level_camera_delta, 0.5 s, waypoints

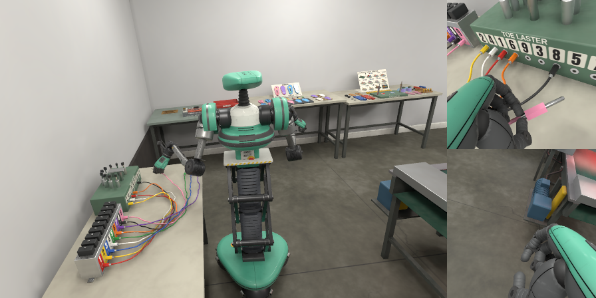R 495 732 1861, -9 94 32, 99 12 -8, 7, tips 18 31 106, 18 63 108, 6 43 74, -10 40 66, -22 39 60. L -528 858 1625, -25 94 24, 56 -6 83, 0, tips 18 -38 106, 19 -55 108, 7 -45 62, -10 -43 56, -22 -41 51. Base. Camera 1766, -4 40 91, 100 9 0

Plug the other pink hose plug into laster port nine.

R500500500500500500501t500500501i500500500m500500500r500500499l500500500 L445541414504430497501t501487493i503513492m500500500r500500500l501501501 B500500500
